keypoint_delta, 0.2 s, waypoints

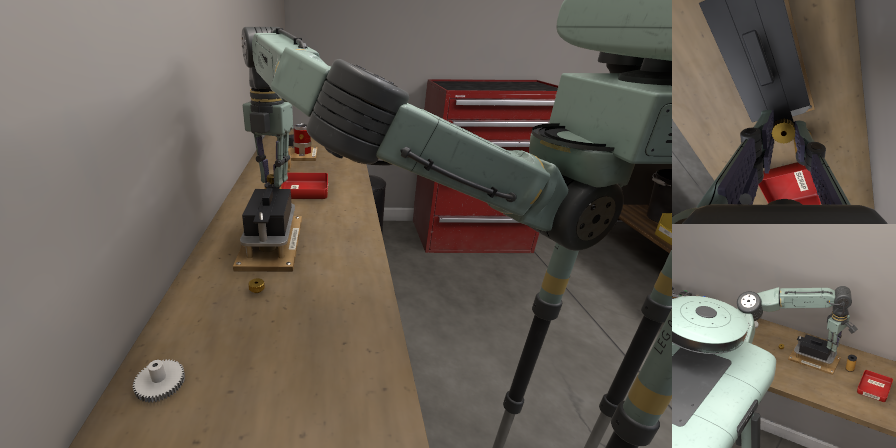R -133 283 778, 0 100 0, -95 0 30, 24. Base. Camera 406, 0 46 89, 100 -1 0

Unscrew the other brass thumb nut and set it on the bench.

R500498500496499516504499484 B500500500
